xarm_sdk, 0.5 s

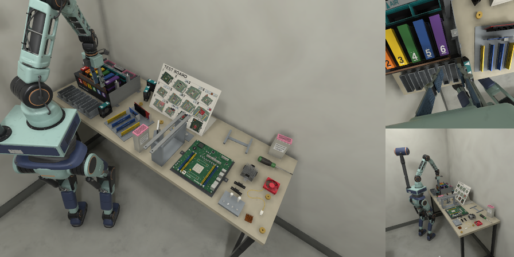R 429 -96 188, 1 0 -100, -55 -84 0, 42. Base. Camera -658 -559 1009, 68 -8 -73, -1 -99 11
arm.set_servo_cartesian([429.3, -96.3, 188.3, -180.0, -0.5, -33.1])
arm.set_gripper_position(257)
base.move(0.0, 0.0, 0.0)

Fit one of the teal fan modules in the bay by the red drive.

arm.set_servo_cartesian([346.6, -126.7, 134.8, -180.2, 0.0, -32.2])
base.move(-0.1, 0.0, 0.0)
